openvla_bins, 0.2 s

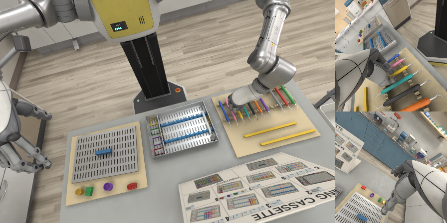R -277 61 390, 14 48 87, 21 84 -50, 104, tips 9 -10 133, 25 112 135, 7 113 135, -11 113 131. L 306 -21 757, 24 45 86, 95 -31 -10, 0, tips 17 -39 134, 17 -62 135, 7 -48 78, -11 -43 70. Base. Camera 721, -15 -48 -87

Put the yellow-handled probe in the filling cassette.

128 128 128 128 128 128 255 128 128 128 128 128 128 128 128 128 128 128 128 128 128 128 128 128 128 0 129 128 128 128 128 128 128 128 127 128 128 127 128 128 128
